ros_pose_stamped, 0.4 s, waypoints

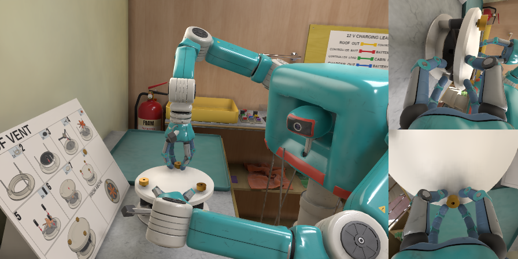R 449 -102 104, 1 1 -100, 29 -96 -1, 33, tips 0 -23 123, 23 0 123, 0 23 123, -23 0 123. L 505 73 69, -25 -87 -43, 58 -49 65, 47, tips 0 36 123, 25 0 121, 0 -25 121, -39 0 123. Base. Camera 666 677 454, -30 -91 -29, -95 30 6
right_pose: {position: {x: 0.4494, y: -0.1022, z: 0.1036}, orientation: {x: -0.989, y: -0.146, z: -0.004, w: 0.007}}
right_gripper: {position: 0.0325}
right_thumb: {thumb_x: 0.0000, thumb_y: -0.0228, thumb_z: 0.1229}
right_index: {index_x: 0.0229, index_y: 0.0000, index_z: 0.1235}
right_middle: {middle_x: 0.0000, middle_y: 0.0231, middle_z: 0.1234}
right_ring: {ring_x: -0.0234, ring_y: 0.0000, ring_z: 0.1231}
left_pose: {position: {x: 0.5054, y: 0.0726, z: 0.0693}, orientation: {x: 0.820, y: 0.204, z: -0.270, w: 0.462}}
left_gripper: {position: 0.0475}
left_thumb: {thumb_x: 0.0000, thumb_y: 0.0359, thumb_z: 0.1227}
left_index: {index_x: 0.0251, index_y: 0.0000, index_z: 0.1212}
left_middle: {middle_x: 0.0000, middle_y: -0.0250, middle_z: 0.1212}
left_ring: {ring_x: -0.0393, ring_y: 0.0000, ring_z: 0.1230}
base: {forward: 0.0000, left: 0.0000, turn_left: 0.000}

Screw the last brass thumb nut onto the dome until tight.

right_pose: {position: {x: 0.4513, y: -0.1028, z: 0.1036}, orientation: {x: -0.841, y: -0.540, z: -0.006, w: 0.003}}
right_gripper: {position: 0.0322}
right_thumb: {thumb_x: 0.0000, thumb_y: -0.0227, thumb_z: 0.1237}
right_index: {index_x: 0.0226, index_y: 0.0000, index_z: 0.1235}
right_middle: {middle_x: 0.0000, middle_y: 0.0233, middle_z: 0.1236}
right_ring: {ring_x: -0.0229, ring_y: 0.0000, ring_z: 0.1230}
left_pose: {position: {x: 0.5047, y: 0.0727, z: 0.0596}, orientation: {x: 0.824, y: 0.210, z: -0.270, w: 0.453}}
left_gripper: {position: 0.0487}
left_thumb: {thumb_x: 0.0000, thumb_y: 0.0324, thumb_z: 0.1226}
left_index: {index_x: 0.0287, index_y: 0.0000, index_z: 0.1220}
left_middle: {middle_x: 0.0000, middle_y: -0.0286, middle_z: 0.1220}
left_ring: {ring_x: -0.0338, ring_y: 0.0010, ring_z: 0.1230}
base: {forward: 0.0012, left: 0.0000, turn_left: 0.000}
